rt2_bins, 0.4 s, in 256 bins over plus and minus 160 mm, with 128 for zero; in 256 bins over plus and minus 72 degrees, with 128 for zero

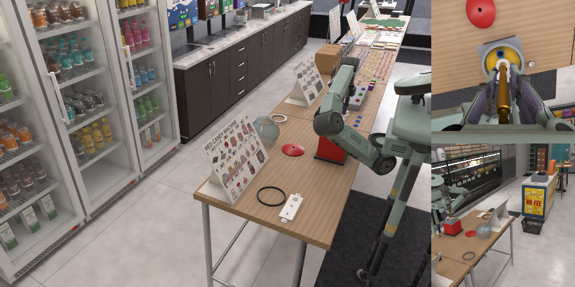R 448 -146 267, 2 -1 -100, -25 -97 0, 26. Base. Camera 259 1406 998, 43 -73 -53, -87 -50 -3

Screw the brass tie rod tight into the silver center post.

0 128 128 128 127 128 170 200 128 128 128
